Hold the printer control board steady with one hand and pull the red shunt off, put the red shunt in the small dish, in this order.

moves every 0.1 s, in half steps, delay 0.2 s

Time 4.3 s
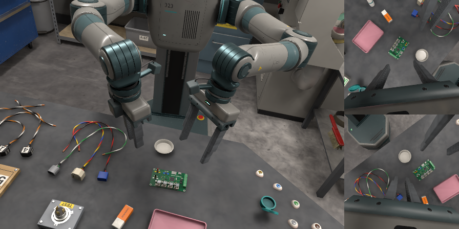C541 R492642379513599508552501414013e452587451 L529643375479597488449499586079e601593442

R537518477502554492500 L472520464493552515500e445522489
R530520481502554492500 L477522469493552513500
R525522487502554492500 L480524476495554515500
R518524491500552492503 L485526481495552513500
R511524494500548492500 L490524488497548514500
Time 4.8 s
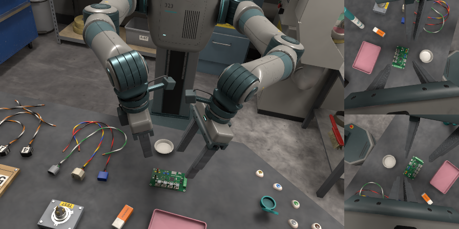C541 R500645373520598504519500402012e457590451 L523647367466594494481499598079e592597441

R509520498500540492496 L493522495498540510500
R504514501499532494500 L496518499498530508500
R504510503499522496500 L497512504499522506500
hold
hold
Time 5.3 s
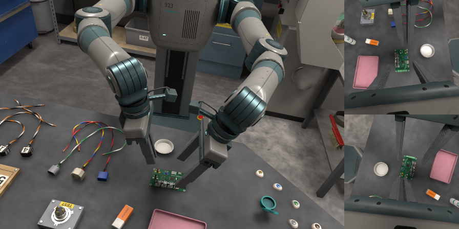C541 R502650372525597498490500400011e449593451 L521652364459591504509500600079e581600440

hold
hold
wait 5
R499496506 L501496506
L502496509
hold
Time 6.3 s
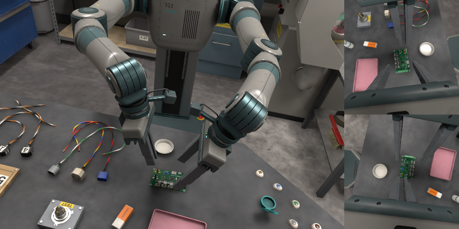C541 R502650372525597496487500401011e448593451 L521652364458591506513500599079e580600440

hold
hold
hold
R508506502 L491506506
R516518499500500498500 L480516508
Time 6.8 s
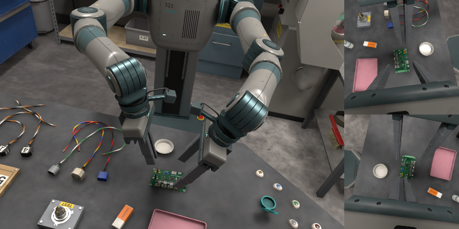C541 R502650372525597496487500401011e448593451 L521652365458591506513500599079e581600440

R521534498 L474532507
R518544499 L476542508
R514542501 L484544507
R508534502 L491536506
R504520503 L497522506
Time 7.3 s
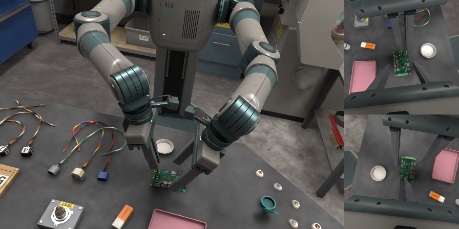C541 R505656371526597497487500401011e450596450 L518658365458591506513500599079e579604440

hold
hold
R499500504 L501500504500500500460
L501498504500500500460
L501498506500500500460
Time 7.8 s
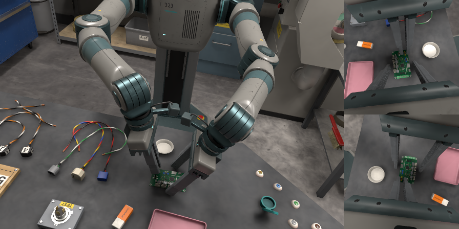C541 R506659371526597497487500401011e450598450 L517661365458591506513500599064e579605440

L501498506500500500490
L501498506500500500490
L501500504500500500490
L501502504
hold
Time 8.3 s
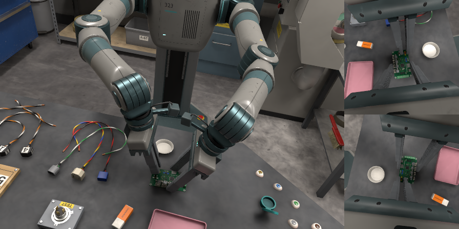C541 R506659371526597497487500401011e450598450 L517661365458590506513500599059e578605440

hold
hold
hold
R500498502500500500489
hold
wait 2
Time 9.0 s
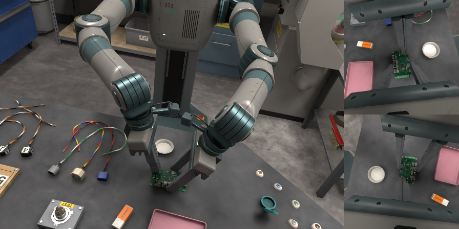C541 R506659371526597497487500401000e451598450 L517661365458590506513500599059e578605440

R502496502
R502490502
R502484502
R500478502
R499470504 L499504506
R499468504
R499468504
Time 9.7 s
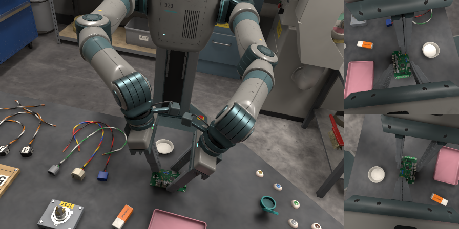C541 R506657371526597497487500401000e451597450 L517661365458590506513500599059e578605440

R499474504
R500480502
hold
hold
hold
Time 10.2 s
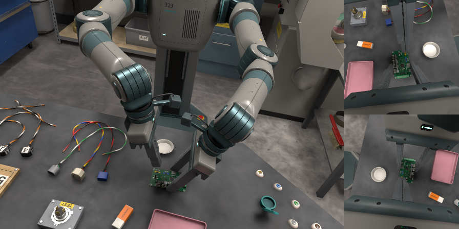C541 R506652371526596497487500401000e452594450 L517661365458591506513500599059e578605440

hold
R502486521 L501500506500500500519
R507478540 L501498506
R513474572
R519480600 L501492506
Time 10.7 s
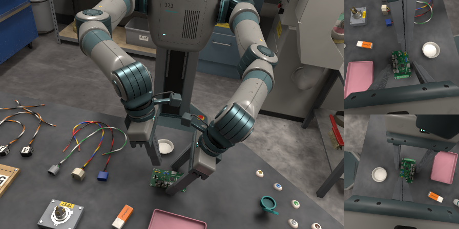C541 R506651373526597497487500401000e449593451 L517661365458590506513500599078e579606440

R521494610e415492518 L505476505
R520510608e428498517 L515452505
R517524583 L535420501
R511532557 L555396498
R506526532 L570392495
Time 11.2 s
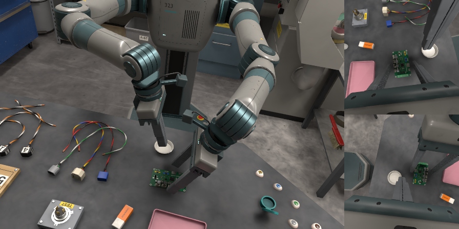C541 R510650390526597496486499401000e433591454 L519656365458591506513500599078e580603440

L578406497
L572430498
L559450501
L538470503
L522484504
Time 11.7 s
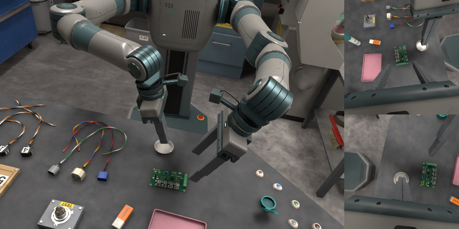C541 R511654394526597497487500401000e431593455 L532640363458590506513500599078e582593441

hold
hold
hold
hold
hold
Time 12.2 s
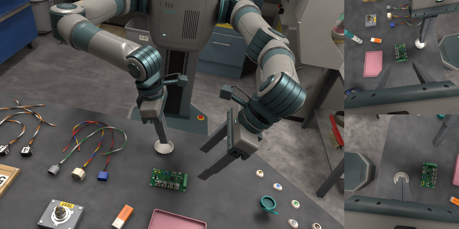C541 R511654394526597497487500401000e431593455 L534638362458590506513500599078e582591441

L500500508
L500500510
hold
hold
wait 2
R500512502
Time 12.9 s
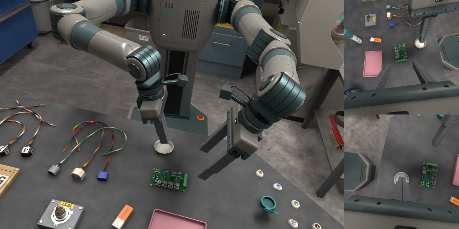C541 R511654394526597497487500401000e431593455 L534638363458591506513500599078e583592441

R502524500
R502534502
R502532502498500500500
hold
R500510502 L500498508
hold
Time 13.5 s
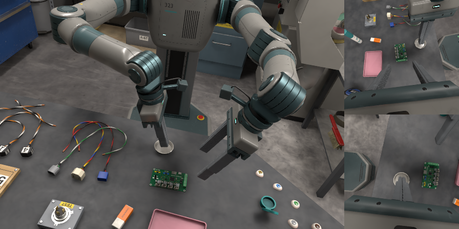C541 R511659394526596497487500401000e431596455 L534638363458590506513500599078e583592441

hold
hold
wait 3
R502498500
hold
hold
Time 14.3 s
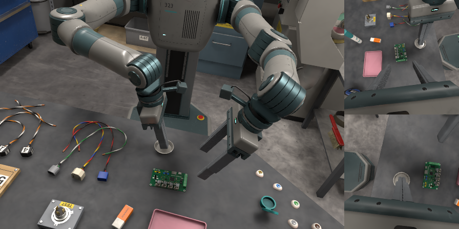C541 R511660394526596496487500401000e431596455 L534638363458591506513500599078e584592441

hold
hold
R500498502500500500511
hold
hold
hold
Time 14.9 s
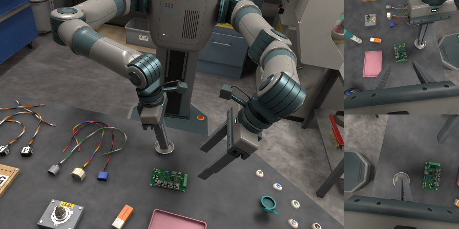C541 R511660394526596496487500401011e431596455 L534638363458591506513500599078e584592441

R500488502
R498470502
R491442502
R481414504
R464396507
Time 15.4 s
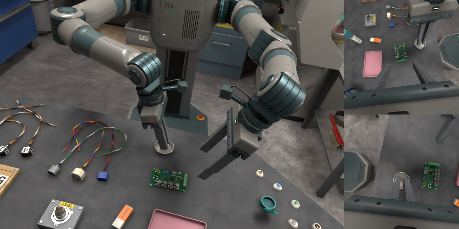C541 R511656394526596496487500401011e431595455 L534638363458590506513500599078e584592441

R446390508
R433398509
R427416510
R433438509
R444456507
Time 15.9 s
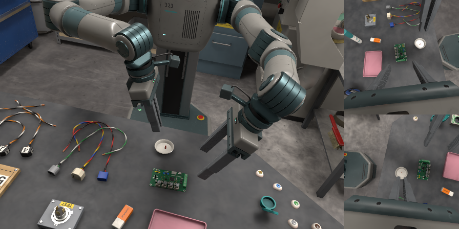C541 R502638395526596496487499401011e425585458 L534638363458590506513500599078e584592441

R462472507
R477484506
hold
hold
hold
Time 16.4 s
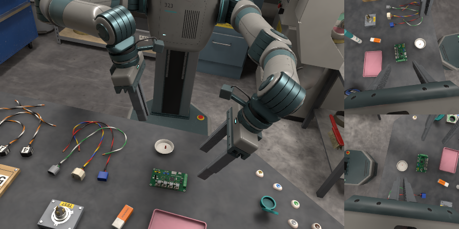C541 R494632396526596496487500401011e420583461 L534638363458591506513500599078e584592441

hold
hold
hold
hold
hold
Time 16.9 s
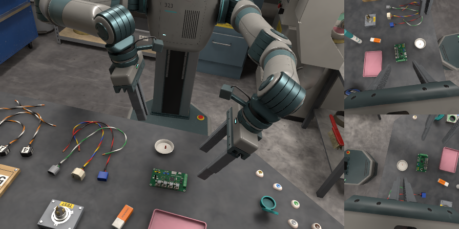C541 R494632396526596496487500401011e420583461 L534638363458591506513500599078e584592441

hold
hold
hold
hold
hold
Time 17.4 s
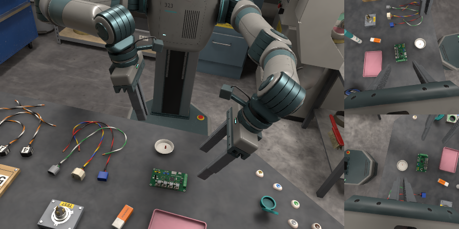C541 R494632396526596496487500401011e420583461 L534638363458591506513500599078e584592441

done
